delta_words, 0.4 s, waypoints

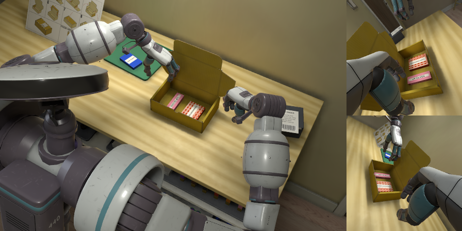R 254 1197 978, -7 98 16, -37 -18 91, 29, tips 22 33 153, 30 83 155, 6 83 154. L -23 1243 1212, -1 100 4, -98 -2 21, 70, tips 21 -12 153, 30 -103 155, 6 -103 154. Base. Camera 2206, 2 78 63, 100 -3 0

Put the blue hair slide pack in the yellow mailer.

R right 1 tipaway 0 open 1t500500500i499500499m500500499 L left 94 up 3 away 71 tipaway 4 ccw 25 tipleft 1 open 1t500500500i500500500m500500500 B500500500
